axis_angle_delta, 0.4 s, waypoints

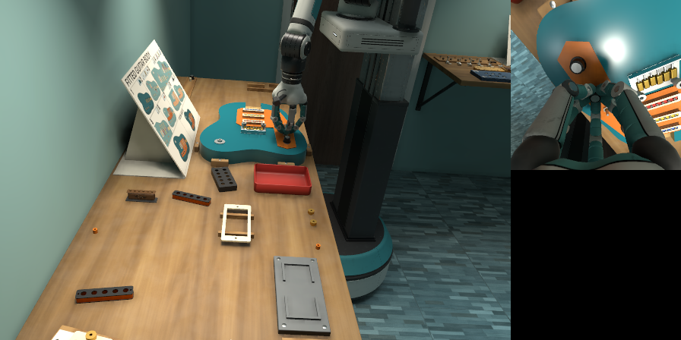R 358 427 70, 0 0 -100, 8 -100 0, 13, tips 0 -14 146, 12 -4 146, 7 11 147, -9 12 146, -15 -5 146. Base. Camera 600 1634 600, -11 -87 -49, -99 9 7

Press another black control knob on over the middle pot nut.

position: 0.0 0.0 -0.7; rotation: 0.72 -0.69 -0.06 0.1; gripper: 0.0; thumb: -0.1 1.2 -0.7; index: -1.4 0.7 -0.9; middle: -0.9 -1.6 -1.0; ring: 0.9 -1.6 -1.0; little: 1.8 0.6 -1.1
base: 0.0 0.0 0.0
